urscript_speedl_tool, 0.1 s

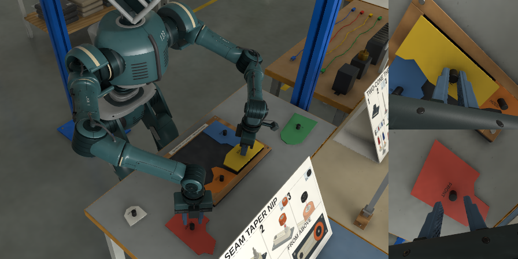R 10 1015 637, 0 100 0, 100 0 9, 36. L 200 1021 940, -7 100 3, -21 1 -98, 15. Base. Camera 1072, 1 70 72, 100 -2 0

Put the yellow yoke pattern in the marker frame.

speedl(in_tool([-0.003, -0.007, 0.001, 0.00, 0.00, 0.00]), a=5) # right
rq_move(173) # right
speedl(in_tool([0.001, 0.001, -0.004, 0.04, 0.01, -0.01]), a=5) # left
rq_move(255) # left
set_base([0.000, 0.000, 0.00])
